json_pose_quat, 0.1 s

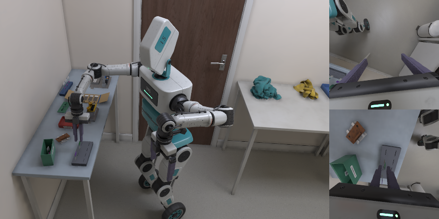R 561 -74 101, 11 18 -98, -84 54 0, 19. L 351 489 313, 0 0 -100, 0 100 0, 128. Base. Camera 837 1172 1262, -46 -66 -60, -85 52 7
{"right": {"position": [0.561, -0.074, 0.101], "rotation": [0.093, -0.478, 0.872, 0.050], "gripper": 0.019}, "left": {"position": [0.351, 0.489, 0.313], "rotation": [0.000, 0.000, -1.000, 0.000], "gripper": 0.128}, "base": [0.000, 0.000, 0.000]}

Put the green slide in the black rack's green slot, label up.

{"right": {"position": [0.561, -0.075, 0.092]}}
